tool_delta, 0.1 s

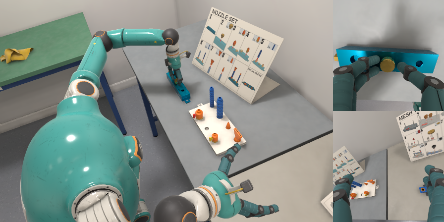R 112 557 299, 69 50 53, 34 42 -84, 126, tips 0 -75 146, 12 74 147, -12 74 147. L -67 831 995, 0 100 0, 37 0 -93, 32, tips 0 25 145, 12 -24 146, -12 -24 147. Base. Camera 885, -10 72 69, 99 14 0

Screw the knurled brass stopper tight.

R500500500 L501501500499501444500t500500500i500501500m500500500 B500500500
